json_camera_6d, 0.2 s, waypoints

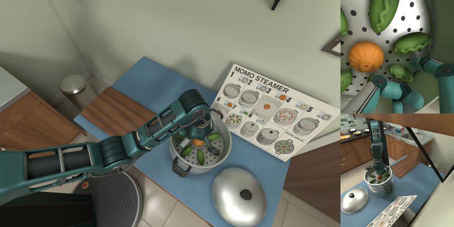R 58 95 620, -30 46 84, -95 -18 -25, 46, tips 0 30 107, 28 16 151, -28 16 150. Base. Camera 739, 1 -49 -87
{"arm": {"position": [0.058, 0.095, 0.620], "rotation": [-0.038, 0.872, -0.488, -0.952, -0.180, -0.247], "gripper": 0.046, "thumb": [0.000, 0.030, 0.107], "index": [0.028, 0.016, 0.151], "middle": [-0.028, 0.016, 0.150]}, "base": [0.000, 0.000, 0.000]}

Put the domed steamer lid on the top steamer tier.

{"arm": {"position": [0.058, 0.095, 0.620], "rotation": [-0.038, 0.872, -0.488, -0.952, -0.180, -0.247], "gripper": 0.045, "thumb": [0.000, 0.030, 0.106], "index": [0.027, 0.016, 0.153], "middle": [-0.028, 0.016, 0.152]}, "base": [0.000, 0.000, 0.001]}
